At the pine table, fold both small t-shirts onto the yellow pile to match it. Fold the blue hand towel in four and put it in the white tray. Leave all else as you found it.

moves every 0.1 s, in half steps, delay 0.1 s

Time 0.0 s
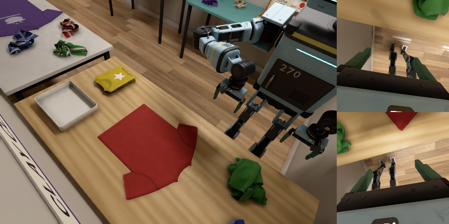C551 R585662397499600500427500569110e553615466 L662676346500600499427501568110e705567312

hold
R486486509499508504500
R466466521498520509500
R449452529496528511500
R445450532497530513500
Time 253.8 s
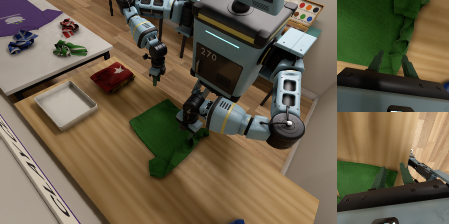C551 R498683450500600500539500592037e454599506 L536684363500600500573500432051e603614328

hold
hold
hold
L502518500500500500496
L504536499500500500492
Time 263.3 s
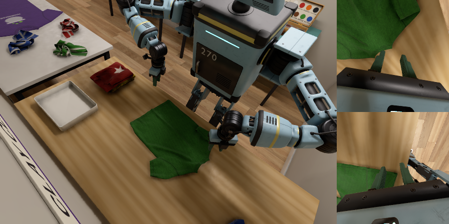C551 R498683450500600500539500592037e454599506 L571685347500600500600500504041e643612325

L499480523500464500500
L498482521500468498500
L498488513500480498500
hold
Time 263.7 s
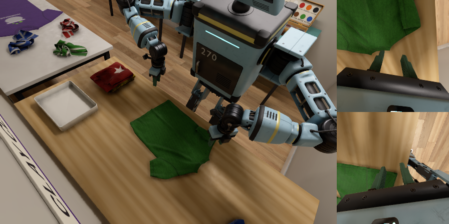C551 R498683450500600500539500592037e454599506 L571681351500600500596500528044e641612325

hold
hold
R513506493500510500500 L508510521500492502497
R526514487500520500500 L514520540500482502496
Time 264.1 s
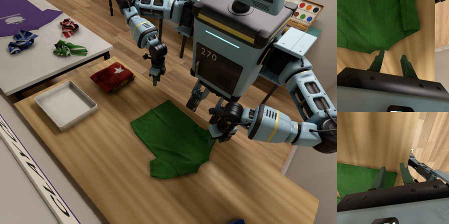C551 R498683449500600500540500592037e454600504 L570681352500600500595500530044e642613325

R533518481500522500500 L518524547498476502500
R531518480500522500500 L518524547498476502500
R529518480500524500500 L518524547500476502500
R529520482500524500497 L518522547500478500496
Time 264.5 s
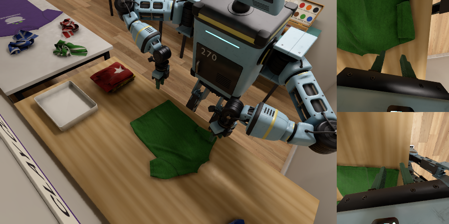C551 R505687445500600500555500584037e453605494 L574686362498600499589502546040e642618326

R531520481500524500500 L518522547498478500500
R529518480498522500500 L518524547498476502500e489524504
R529518480500522500500 L518524547500476502500
R529520480500522500500 L517522543500478502500
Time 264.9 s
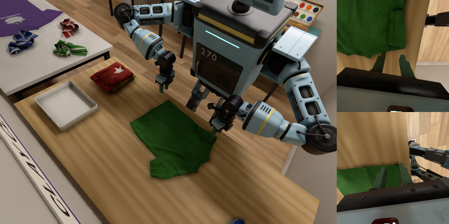C551 R511691441500600500569500573034e454611484 L578691372497600498580504560036e639624327

R523524485500514500500 L510526527
R514528491500504500497e507518474 L504530509500496500500
R511532492 L500534500
R511532492500500500497 L500532500
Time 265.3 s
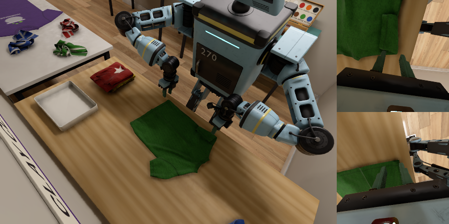C551 R515696438500600500574500567031e456616478 L580697377497600497574504567036e639628329

R511532492 L500532500
R511530494 L500530500
R507520496 L500520500
hold
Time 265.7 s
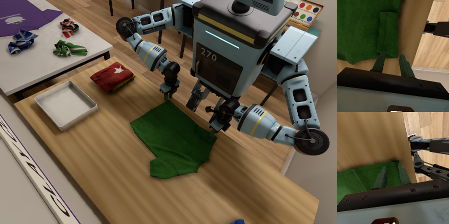C551 R518703437500600500575500567028e457621475 L580703377497600498575504567036e639631330

hold
hold
R504514501 L502514500
R507526503 L506526501
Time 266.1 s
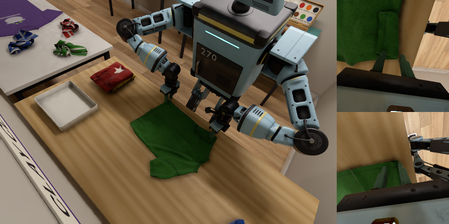C551 R518704437500600500575500567028e458621475 L580704377497600497575504566036e639631330

R507520503 L504522501
hold
hold
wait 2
R500506500 L500506500
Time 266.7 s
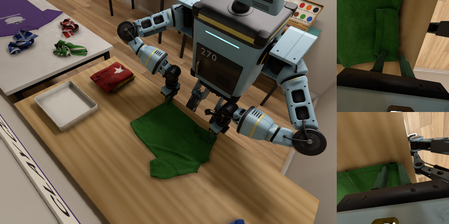C551 R519707437500600500574500567028e458623474 L581707377497600498575504566036e639633330

R500512500 L500512500
R500516500 L500516500
R500514500 L500514500
L500508500
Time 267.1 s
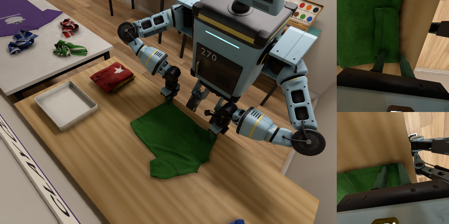C551 R519709437500600500574500567028e459625474 L581710377497600497575504566036e639634331

hold
hold
R500506498500500500493 L500506498500500500490
R497504496 L497506496500500500490
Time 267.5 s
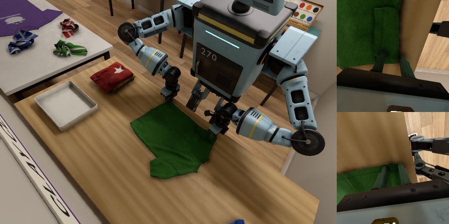C551 R519709437499600500574501567023e459625474 L580710377496600497575505566035e639634331

R498504498500500498496 L495506495500500500490
R495504497500500498492 L495506495502500498490
L495506495502498498490
R495504497502500500497 L497506495500500498494
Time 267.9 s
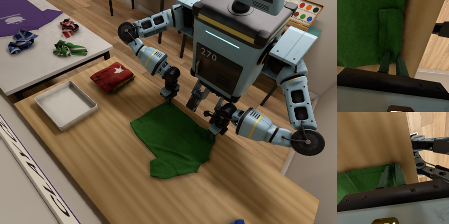C551 R518709436500600499574500567013e459624475 L579710376497600497574505567015e639634331

L497506495500500500500
R495504497500500500495 L497506495500500500494
R493504495500500500495 L494506493500500500495
R493504495e499492496 L494506493
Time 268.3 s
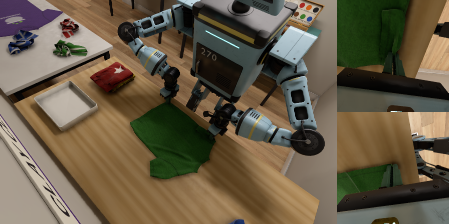C551 R517709436500600500574500567004e458624475 L578710375496600497575505566005e638633331

R493504495 L494506493
hold
hold
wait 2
R497500496502500498500 L497500496503500495500
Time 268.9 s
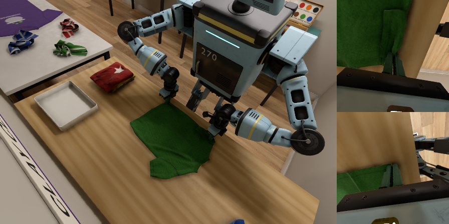C551 R517709435500600500574500567004e458623474 L578710375496600497575505566005e638633331

R495494497 L497492495505500493500
R495492495504500497500 L494488493505500493500
R497488496504500497500 L495484495505500495500
R500488498503500495500 L495484497507500494500
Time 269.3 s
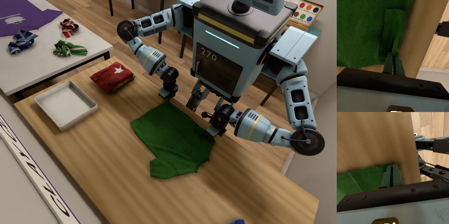C551 R516708434502600502574497567004e458621474 L577708374501600500575500566005e636632330

R498490498 L497486496507500494500
R498494498502500498500 L498490498
hold
L500500500500500498500
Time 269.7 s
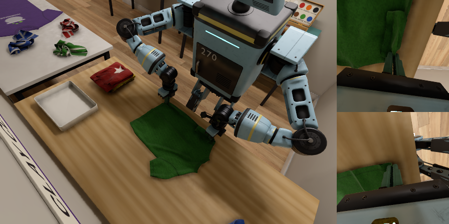C551 R516706434504600503574495567004e457620475 L576705373503600504575495566005e636630329

hold
hold
R498496498507500494500 L497490496505500495500e489488494
R493490495512500487500 L493480493512500487500
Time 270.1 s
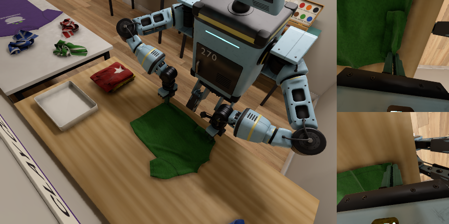C551 R516706434505600504574494567004e457620474 L576705373505600504575494566005e635629329

R490488492512500487500 L488478490512500487500
R493490493510500490500 L486482491510500490500
R493492495508500490500 L487486488508500490500
R493492493506500491500 L487488486506500491500
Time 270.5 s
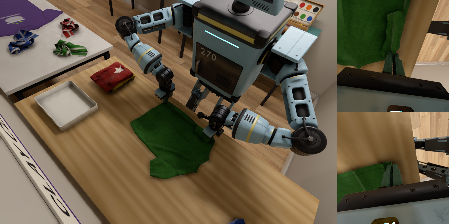C551 R514704433513598512573482566004e457617475 L574701371513598512573482566005e631627327

R490494492509500492500 L485490487507500493500
R490496490509500492500 L483492487509500492500
R490496490508500490500 L483494485508500490500
R490496492508500490500 L482496483508500490500
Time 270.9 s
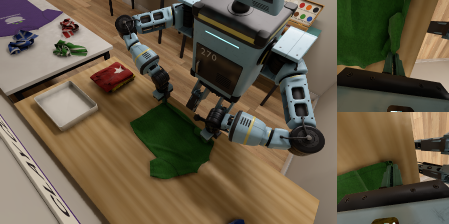C551 R512703431519597517572474565004e456616474 L571699368519597517572474564005e627626327

R490498492507500493500 L480498484509500492500
R490500490507500493500e502496491 L483500485507500493500
R490502490509500492500 L483502485507500493500
R490502490508500490500 L483504485509500492500
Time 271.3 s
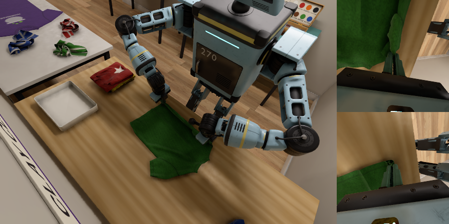C551 R509702429526594524570465563004e457616472 L566698364526594523570465562005e622626328

R493504493508500490500 L485508487508500490500
R491504494509500492500 L485508487506500491500
R493504493509500492500 L485510489507500493500
R494506493506500491500 L487512488509500492500
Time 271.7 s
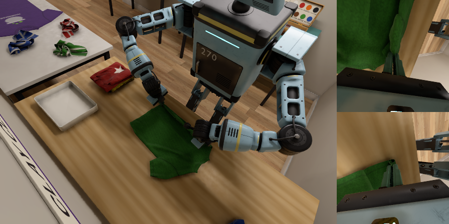C551 R508703427531591529567457560004e458618471 L563700362532591528567458561005e617628329

R494506493506500491500 L490514490509500492500
R493508495508500490500 L490514492509500492500
R495508495509500492500 L491514494506500491500
R497508496509500492500 L493516495506500491500
